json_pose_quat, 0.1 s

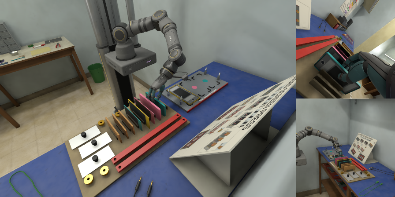R 537 -119 852, 0 -26 -97, 1 -97 26, 15, tips 13 25 104, 20 53 105, 5 53 105. Base. Camera 945 -419 1288, -64 41 -64, 60 80 -9
{"arm": {"position": [0.537, -0.119, 0.852], "rotation": [0.131, 0.991, 0.005, 0.000], "gripper": 0.015, "thumb": [0.013, 0.025, 0.104], "index": [0.020, 0.053, 0.105], "middle": [0.005, 0.053, 0.105]}, "base": [0.000, 0.000, 0.000]}

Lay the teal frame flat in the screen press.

{"arm": {"gripper": 0.008, "thumb": [0.013, 0.030, 0.104], "index": [0.020, 0.048, 0.105], "middle": [0.005, 0.048, 0.105]}}
